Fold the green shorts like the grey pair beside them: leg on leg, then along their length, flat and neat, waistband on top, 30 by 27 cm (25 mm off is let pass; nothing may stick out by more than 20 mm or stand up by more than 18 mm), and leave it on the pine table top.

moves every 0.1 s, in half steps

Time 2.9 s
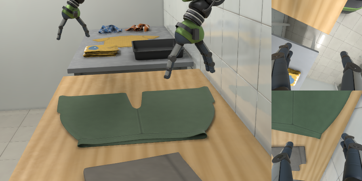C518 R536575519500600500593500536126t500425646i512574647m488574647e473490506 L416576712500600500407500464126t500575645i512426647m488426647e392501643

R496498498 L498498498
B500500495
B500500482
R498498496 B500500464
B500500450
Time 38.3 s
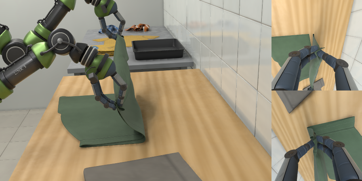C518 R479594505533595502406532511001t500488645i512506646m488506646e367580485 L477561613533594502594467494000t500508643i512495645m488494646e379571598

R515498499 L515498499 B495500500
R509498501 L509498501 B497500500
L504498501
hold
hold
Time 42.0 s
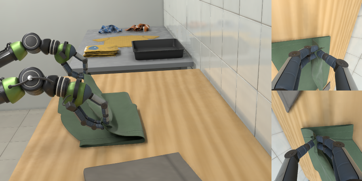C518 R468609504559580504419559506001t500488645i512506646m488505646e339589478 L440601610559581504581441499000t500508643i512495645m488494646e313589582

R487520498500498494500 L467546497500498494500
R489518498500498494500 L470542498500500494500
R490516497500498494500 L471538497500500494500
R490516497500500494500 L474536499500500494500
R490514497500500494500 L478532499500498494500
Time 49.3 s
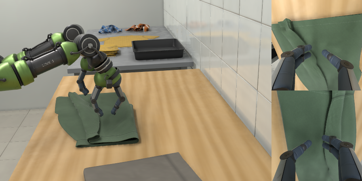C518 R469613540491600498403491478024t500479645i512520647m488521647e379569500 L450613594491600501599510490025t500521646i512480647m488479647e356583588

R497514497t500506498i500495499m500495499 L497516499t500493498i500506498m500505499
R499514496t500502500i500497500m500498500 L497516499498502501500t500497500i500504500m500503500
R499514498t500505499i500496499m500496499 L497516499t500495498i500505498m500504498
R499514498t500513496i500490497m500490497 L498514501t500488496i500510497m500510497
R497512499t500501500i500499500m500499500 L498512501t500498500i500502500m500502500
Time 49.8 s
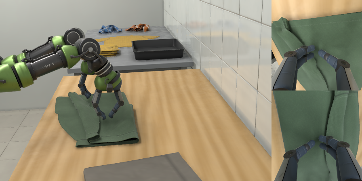C518 R469616539491600498403491478004t500490643i512512645m488512645e379570500 L450616594490600501599510489005t500510643i512489645m488488645e355584588

R497510499t500506497i500493498m500494498 L497510499t500494498i500505499m500505499
Rt500493503i500504502m500503502 L499506498t500506503i500496502m500496502
Lt500505502
L499500498
Rt500498501m500502501
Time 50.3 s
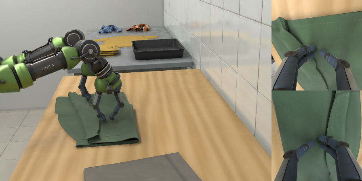C518 R469618539491600498403491478012t500485645i512514647m488514647e379570500 L450618594490600501599510489012t500515645i512486646m488486646e355584588

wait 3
R497502499 L500500500
R497506499 L504504501
R497508499 L506508500
R499508498 L504510501
R499506498 L502508499
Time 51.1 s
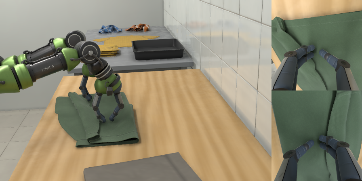C518 R469619539491600497403491478013t500485645i512514647m488514647e378570500 L451619594490600501599510489013t500515645i512486646m488486646e355584588

L499506498
L499504498
R497500499 L497504499
R497502499 L497504499
hold
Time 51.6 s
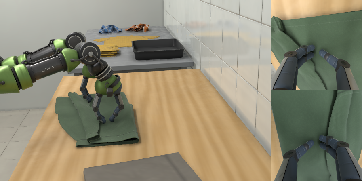C518 R469619539491600498403491478012t500485645i512514647m488514647e378570499 L451620594490600501599510489012t500515645i512486646m488485646e355584588

R497502499
R497502499t500499500 Lt500501501
hold
L497502499500500500500t500502501
L497504499
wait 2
Rt500495501i500504500m500505500 L497504499500500500500t500507501i500495500m500496500
R496502499502500499500t500484501i500513500m500513500 L494502500499500498500t500517501i500485500m500486500
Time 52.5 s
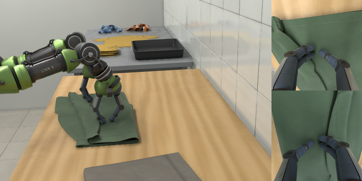C518 R469620539491600498403491478014t500484645i512515647m488515647e378570499 L451620594491600501599509489013t500515645i512485647m488485646e355584588

R493502498t500473500i500521500m500521500 L491502499t500529499i500474499m500474499
R490502497501500497500t500462498i500526500m500526500 L489502500499500496500t500540498i500464498m500464498
R492502496501500496500t500462496i500521500m500522500 L491502499t500540496i500476499m500476499
R490502497t500470496 L492502501501500497500t500531495i500490500m500490500
R490502497501500497500t500481496 L492502501501500497500t500520496m500500501
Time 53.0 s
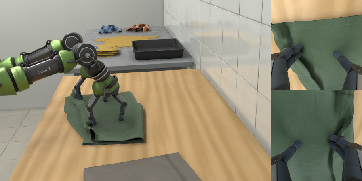C518 R467620539493600498403493478082t500444643i512543647m488543647e376572499 L449620594493600500599507489089t500558642i512452646m488452646e352585588

R490500497501500497500t500491499 L489500500t500503501m500503501
R490498497t500508503i500497500m500497500 L489500500499500498500t500483504i500507500m500507500
R490500497501500497500t500521504i500491499m500491499 L489500500499500498500t500470504i500512500m500512500
R489500498t500531502i500485498m500485498 L489502500t500463500i500518499m500518499
R489502498t500531499i500483498m500483498 L487504500500500500500t500471498i500516499m500516499
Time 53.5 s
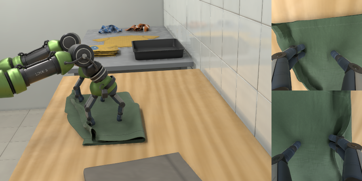C518 R466620539495600499403495477068t500452645i512537646m488538646e374574498 L448620595496600500599504489061t500542645i512463646m488464646e350585588

R489504498t500521498 L487504500500500500500i500512499m500512499
R490502497499500498500i500490500m500490500 L487500500t500491499i500509499m500509499
R490500495t500505500i500493500m500493500 L489500500t500497501i500506500
R488500496t500501501 L489500500t500499501i500503500m500503500
R488502496 L489502500
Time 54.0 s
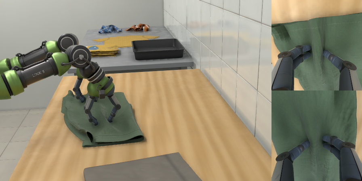C518 R464620538496600499403496477033t500472644i512522645m488523645e372575497 L446620595496600500599504489032t500526644i512476645m488477645e348586588

R490502497i500499501m500499501 L487502500499500498500t500500501i500500501m500500501
R490502497t500500501i500500501m500500501 L487502500t500501501
R489502498500500500500t500500501i500501501m500501501 L487502500i500499501m500499501
R488504496 L487504500
R488504496 L488504502
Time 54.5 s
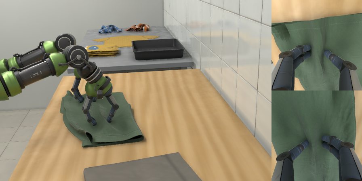C518 R462620538497600499403497477035t500470645i512522646m488522646e370576496 L444620595497600500599503489035t500528645i512477646m488477646e345587588

R488504496500500500500t500501500 L488502502t500499500
hold
Rt500501500 Lt500499500
hold
L496504499
R497502497
Lt500499500
hold
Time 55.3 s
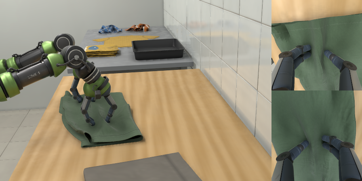C518 R461620538497600499403497477036t500469645i512522646m488522646e369577496 L443620595497600500599503489036t500529645i512477646m488477646e344587588

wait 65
Rt500501500i500501501 Li500498501m500498501
Rt500497500i500506501m500506501 Lt500503500i500494501m500494501
Rt500489500i500516501m500516501 Lt500511501i500485501m500485501
Rt500484500i500523501m500523501 Lt500517500i500479500m500478500
Rt500484500i500522500m500522500 Lt500517500i500479500m500479500
Rt500487500i500519499m500518499 L498504501t500516499i500483499m500482499
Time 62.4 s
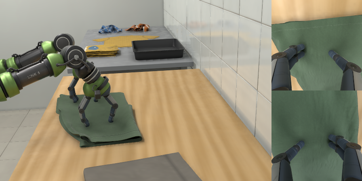C518 R461620537497600499403497477069t500456645i512542647m488543647e369577496 L443620595497600500599503489069t500542645i512457647m488457647e344587588

Rt500490500i500514499m500513499 Lt500512499i500487499m500488499
Rt500491500i500510499m500509499 Lt500511500m500491499
Ri500506499
Rt500497500m500502500 Li500498500m500498500
Rt500507500i500494501m500493501 Lt500497501i500503501m500503501
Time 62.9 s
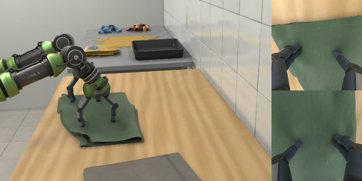C518 R461620537497600499403497477086t500450645i512554646m488553646e369577496 L443620595497600500599503489087t500551645i512448646m488447646e344587588

Rt500516499i500486501m500486501 Lt500487500i500510501m500510501
Rt500524497i500480500m500480500 Lt500478498i500517500m500517500
R497500499t500521497i500483499m500483499 L497500499t500475496i500519499m500519499
Rt500513498i500487499m500487499 Lt500481497i500515499m500516499
Rt500506500i500491499m500491499 Lt500489499i500511499m500511499
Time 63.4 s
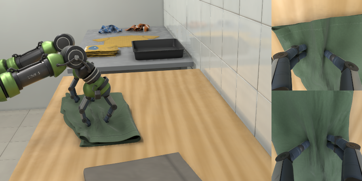C518 R461620537497600499403496477043t500473643i512534646m488533646e369577496 L443620595497600500599503489044t500527643i512467646m488467646e344587588

Ri500494500m500494500 Lt500496501i500507500m500507500
Rt500501501
Rt500500501
Lt500500501
Rt500500501
Rt500499501i500500501m500500501 Lt500501501
hold
Li500500501m500500501
Rm500499500
hold
R498498501 L500498500
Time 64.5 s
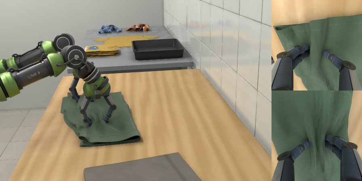C518 R461620537497600499403497477040t500473645i512530647m488529647e369577496 L443620595497600500599503489038t500526645i512471647m488471647e344587588

R498492501 L500492500
R500486500 L500486500
R499480498 L498480501
R499472498 L497472499
R497468499 L497468499t500505501i500499500m500499500
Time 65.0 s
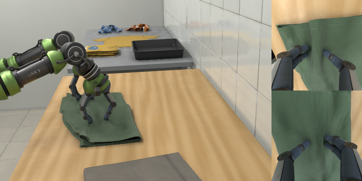C518 R461617537497600499403497477040t500472645i512530647m488529647e369577496 L443617595497600500599503489039t500527645i512471647m488471647e345587588

R497464499 L497464499t500515500i500490500m500490500
R497466499t500491500i500505500m500506500 L499466498t500521500i500482500m500482500
R497472499t500483500i500513500m500514500 L499470498
R497480499t500481500i500516500m500517500 L499478498
Ri500513500
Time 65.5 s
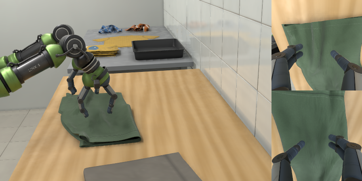C518 R461611537497600499403497477068t500456645i512542647m488542647e370576496 L443611595497600500599503489076t500547645i512454647m488454647e347586588

Lt500501500
hold
hold
hold
L509494501
L522490501501498497500
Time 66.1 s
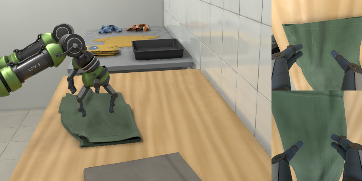C518 R461611537497600499403496477077t500453645i512546647m488546647e370576497 L444611595497600500599503489078t500548645i512454647m488454647e348586588

L534486505501498496500
L542486506501498496500
L550488510501498496500
L557490512501496496500
L565494515500496494500
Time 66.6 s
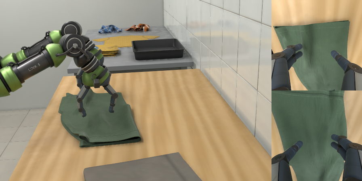C518 R461611537497600499403496477077t500453645i512546647m488546647e370576496 L454609597499600500600501491078t500548645i512454647m488454647e355584589

L573498521
L576502528500498494500
L577506532500498494500
L568510531
L559512528501498496500
